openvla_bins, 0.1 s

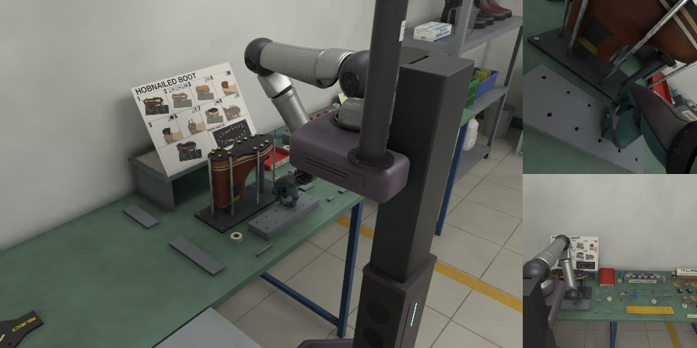R 76 103 1468, -3 86 51, -73 -37 58, 3, tips 17 31 106, 19 55 108, 6 44 74, -10 40 66, -22 39 60. Base. Camera 846, 0 -87 -49

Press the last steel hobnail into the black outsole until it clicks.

128 127 127 128 128 128 0 128 128 128 128 127 128 128 128 128 128 128 128 128 128 128 128 128 128
